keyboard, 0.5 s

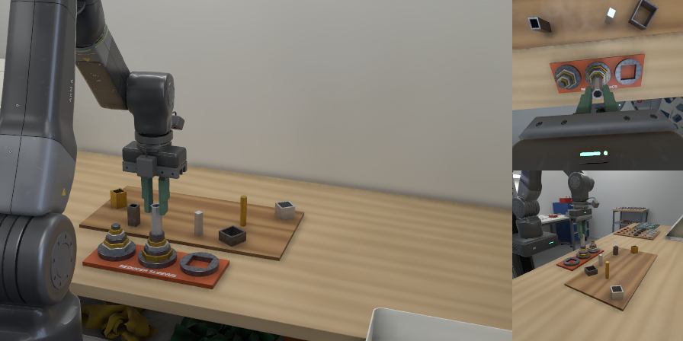R -175 551 1185, 0 100 0, 96 0 -29, 19. Base. Camera 1476, 1 37 93, 100 -3 0

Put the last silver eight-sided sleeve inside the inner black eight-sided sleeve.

> f35 x10
